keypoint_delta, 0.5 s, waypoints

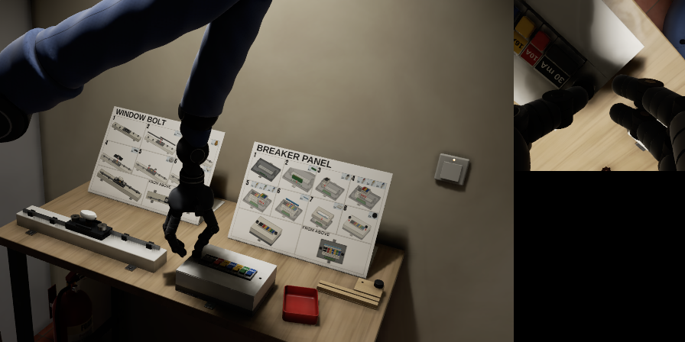R -102 729 1169, 2 100 3, -96 2 -29, 21, tips 0 -22 176, 15 21 179, -15 22 178. Base. Camera 829, 4 40 92, 100 -9 0

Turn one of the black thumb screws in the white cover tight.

R504511513495501456501499537t500495503i500500500m500500500 B500500499
